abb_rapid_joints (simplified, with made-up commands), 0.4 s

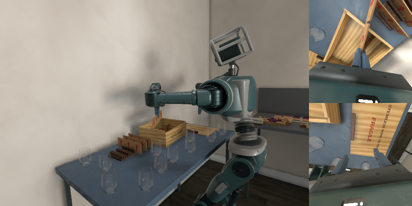R joints 122 61 -122 131 -81 77 45, 339 -234 979, 1 0 -100, 34 -94 0, 76. L joints 89 32 -82 90 90 -96 -6, 499 131 999, 0 -3 -100, 90 43 -1, 2. Torso joints 394. Base. Camera -281 1076 1281, 64 -75 -15, -77 -64 -4
T_ROB_R: MoveAbsJ [122.4,61.3,-122.4,131.4,-81.1,77.3,45.0], v10, fine, tool0;
T_ROB_R: g_MoveTo 76.0;
T_ROB_L: MoveAbsJ [89.2,32.4,-81.9,90.3,90.0,-96.2,-6.3], v10, fine, tool0;
T_ROB_L: g_MoveTo 2.1;
Set_torso [393.5];
Set_base [0.0,0.0,0.0];

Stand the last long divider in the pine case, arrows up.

T_ROB_L: MoveAbsJ [88.6,21.8,-81.5,87.9,89.2,-95.7,-15.6], v200, fine, tool0;
T_ROB_L: g_MoveTo 0.1;
Set_base [-0.1,0.0,0.0];
